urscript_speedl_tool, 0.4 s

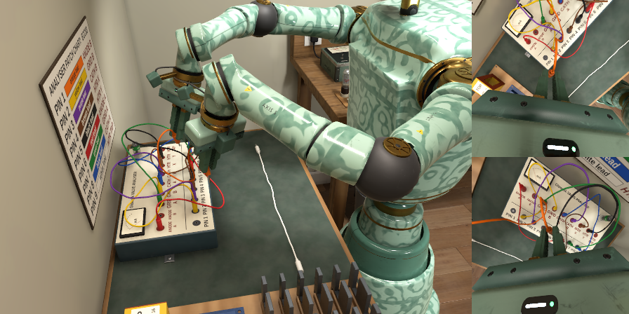R -164 467 794, -29 95 -13, -78 -15 61, 10. L -84 467 660, -25 95 19, 78 8 62, 10. Base. Camera 699, -3 56 82, 100 6 0

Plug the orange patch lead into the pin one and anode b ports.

speedl(in_tool([0.165, -0.063, 0.168, 0.05, 0.66, 0.53]), a=5) # right
rq_move(255) # right
speedl(in_tool([0.000, -0.045, 0.150, -0.04, 0.71, -0.34]), a=5) # left
rq_move(254) # left
set_base([0.000, 0.000, 0.000])
